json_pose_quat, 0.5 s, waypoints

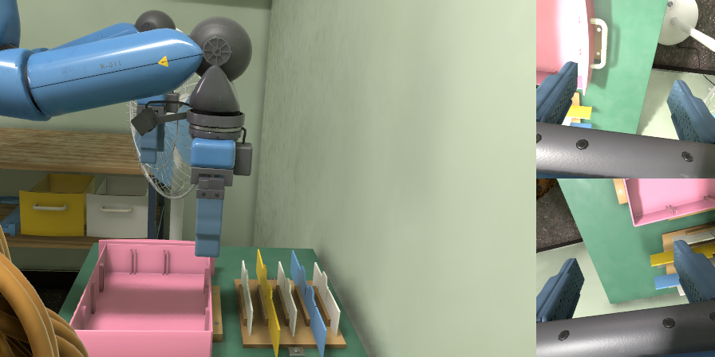R 549 -241 213, 0 0 -100, 0 100 0, 94. L 421 144 224, 0 0 -100, 0 100 0, 94. Base. Camera 565 -885 457, 8 96 -26, 100 -6 8
{"right": {"position": [0.549, -0.241, 0.213], "rotation": [0.000, 0.000, 1.000, 0.000], "gripper": 0.094}, "left": {"position": [0.421, 0.144, 0.224], "rotation": [0.002, 0.000, 1.000, 0.002], "gripper": 0.094}, "base": [0.000, 0.000, 0.000]}

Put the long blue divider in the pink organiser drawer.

{"right": {"position": [0.541, -0.241, 0.213]}, "left": {"position": [0.342, 0.121, 0.209], "rotation": [0.000, 0.000, 1.000, 0.000]}}
